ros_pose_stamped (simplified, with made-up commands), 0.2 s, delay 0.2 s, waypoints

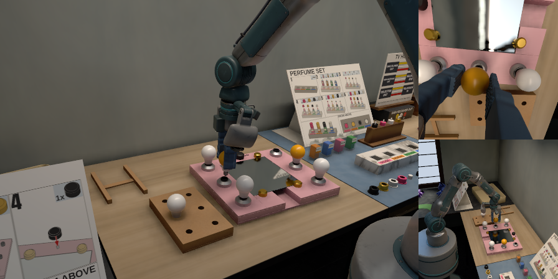R 506 177 104, 0 0 -100, -99 16 0, 42. Base. Camera -196 572 514, 83 -40 -39, -42 -91 4
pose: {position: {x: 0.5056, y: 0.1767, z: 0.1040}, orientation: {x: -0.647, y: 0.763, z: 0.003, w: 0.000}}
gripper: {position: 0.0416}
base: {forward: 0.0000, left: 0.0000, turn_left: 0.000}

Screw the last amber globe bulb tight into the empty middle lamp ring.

pose: {position: {x: 0.5064, y: 0.1785, z: 0.1000}, orientation: {x: -0.640, y: 0.768, z: 0.003, w: 0.000}}
gripper: {position: 0.0318}
base: {forward: -0.0006, left: -0.0002, turn_left: 0.000}
